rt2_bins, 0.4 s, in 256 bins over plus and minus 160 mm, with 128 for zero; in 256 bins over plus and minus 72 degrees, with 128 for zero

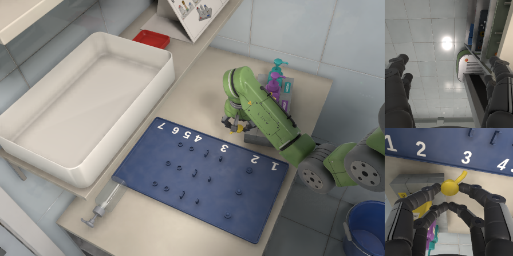R 493 -388 965, 7 -25 -97, 97 26 0, 25, tips 19 -19 147, 18 22 147, -18 5 146, -18 -7 146. L 468 360 1043, 0 0 -100, 0 -100 0, 126, tips 18 74 147, 18 -74 147, -18 -74 147, -18 74 147. Base. Camera 189 321 1873, 37 -52 -77, -86 -51 -7

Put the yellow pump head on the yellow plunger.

0 124 120 146 128 128 157 233 128 128 128 128 128 128 128 128 128 128 128 128 128 128 128 128 128 128 0 128 128 128 128 128 128 128 128 128 128 128 128 128 128 128
